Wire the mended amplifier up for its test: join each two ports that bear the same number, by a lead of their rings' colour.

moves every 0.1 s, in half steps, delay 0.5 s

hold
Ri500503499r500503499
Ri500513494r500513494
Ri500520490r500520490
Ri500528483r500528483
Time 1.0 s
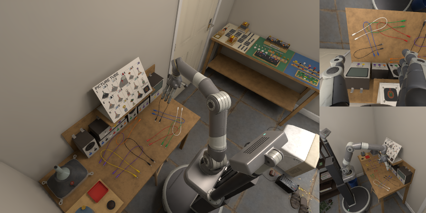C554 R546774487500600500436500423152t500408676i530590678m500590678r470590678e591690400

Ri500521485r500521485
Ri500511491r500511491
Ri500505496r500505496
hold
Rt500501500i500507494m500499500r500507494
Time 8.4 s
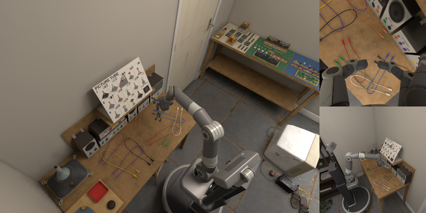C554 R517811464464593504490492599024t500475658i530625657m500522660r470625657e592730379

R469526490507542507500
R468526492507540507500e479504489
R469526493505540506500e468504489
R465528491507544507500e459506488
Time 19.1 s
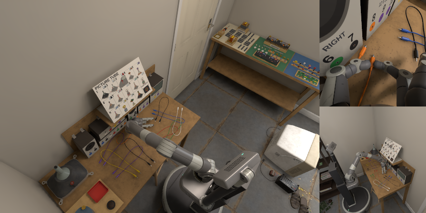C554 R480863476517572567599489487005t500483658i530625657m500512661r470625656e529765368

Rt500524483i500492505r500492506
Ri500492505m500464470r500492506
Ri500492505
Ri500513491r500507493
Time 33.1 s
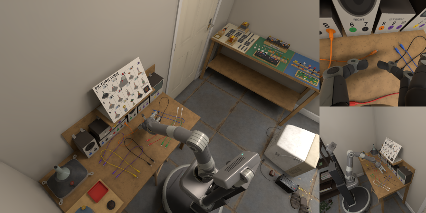C554 R494845460480576562585482550022t500476658i530625657m500522660r470625657e569734365

R486508508503548503500
R494514511501532501500
R498518510500516500500
R503512506500506500500
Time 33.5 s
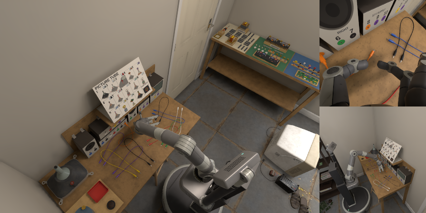C554 R490845462507576564599486506022t500476658i530625657m500522660r470625657e553742363

hold
hold
hold
hold
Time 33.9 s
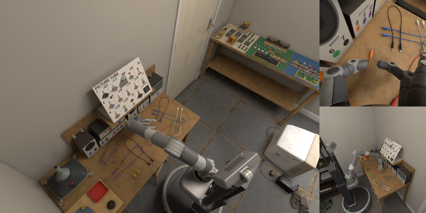C554 R488848463525576560596488476022t500476658i530625657m500522660r470625657e540753364

R501504504
R504510510500498500500
R506518519500496500500
R509526524500494500500
R510536529500492500500
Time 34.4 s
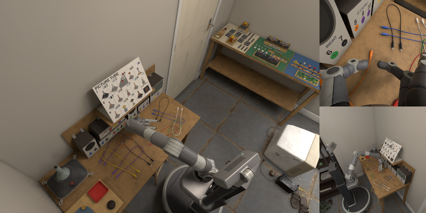C554 R488849464525576560596488474022t500476658i530625657m500522660r470625657e538754364

R511544530500492500500
R510544523500494500500
R505538512e491510514
R503528506
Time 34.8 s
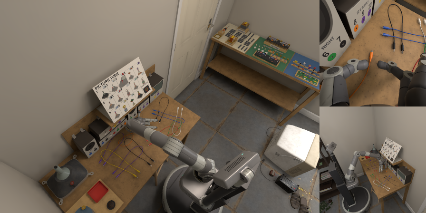C554 R489852467524576560596488476022t500476658i530625657m500522660r470625657e538755365

R500518503
R500508500
hold
hold
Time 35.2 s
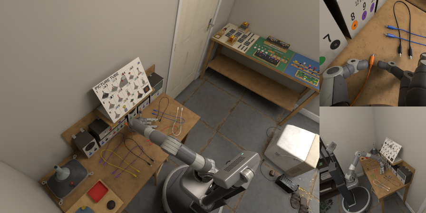C554 R491861472522576561597487481022t500476658i530625657m500522660r470625657e535758369

Rt500504501m500495500
hold
Rm500495500
Rt500503501m500495500
Rm500495500
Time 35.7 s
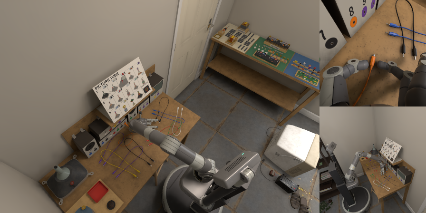C554 R491864473521576562598488481021t500477657i530625657m500522660r470625657e534759370

Rt500503501m500495500
Rt500503501m500495500
Rt500504501m500495500
Rt500502498i500499501m500493496
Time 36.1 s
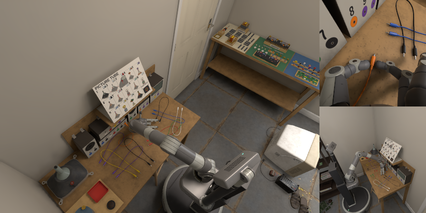C554 R490864473521576562598488481013t500481657i530625657m500517660r470625657e534759370

Rt500510493i500495504m500480486r500496503
Rt500518487i500493506m500469475r500493506
Rt500521486i500493506m500467473r500493506
R501504499500500500500t500522486i500492506m500466472r500492506
